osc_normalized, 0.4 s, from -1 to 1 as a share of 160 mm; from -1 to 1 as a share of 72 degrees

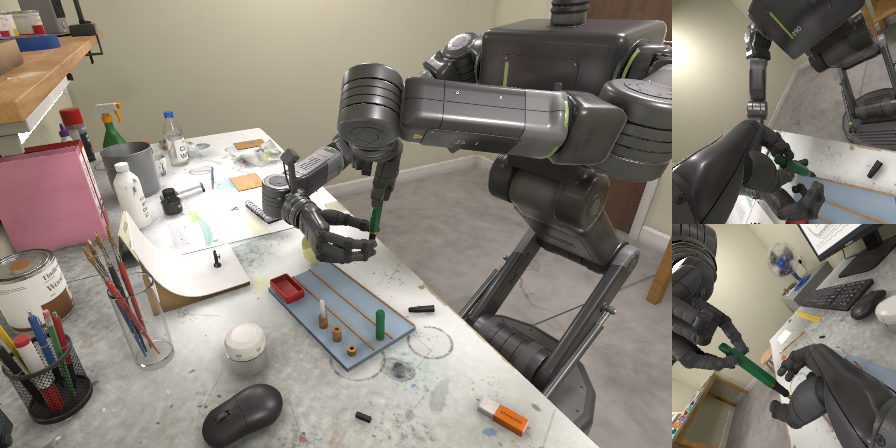R 510 -4 142, -71 69 -14, 71 70 -10, 36, tips 14 21 124, 23 72 125, 6 72 125, -10 42 65, -21 39 59. L 509 18 229, -3 -24 -97, 78 60 -17, 8, tips 14 -35 125, 24 -58 126, 7 -58 125, -10 -43 56, -22 -42 51. Base. Camera 898 478 511, -48 -73 -48, -82 57 -4

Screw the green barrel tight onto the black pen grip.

[0.058, -0.057, 0.011, 0.000, 0.000, 0.000, 0.24, 0.000, 0.000, 0.000, 0.000, 0.000, 0.000, 0.000, 0.000, 0.000, 0.000, -0.006, 0.004, 0.000, 0.000, 0.000, 0.000, 0.000, 0.000, 0.000, 0.000, 0.000, 1.00, 0.000, 0.000, 0.000, 0.000, 0.000, 0.000, 0.000, 0.000, 0.000, 0.000, 0.000, 0.000, 0.000, 0.000, 0.000, 0.000, 0.000, 0.000]
